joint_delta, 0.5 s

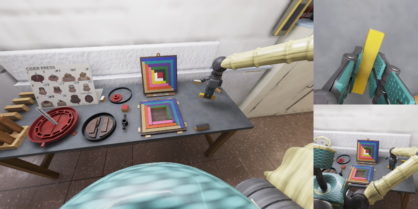R joints 142 52 17 108 -67 -58 -31, 676 -457 807, -1 -2 -100, 88 -48 0, 21. Torso joints 499. Base. Camera 129 -12 1347, 68 -9 -73, -13 -99 0

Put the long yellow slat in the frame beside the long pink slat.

R489394521579535569809492 T499 B500500500
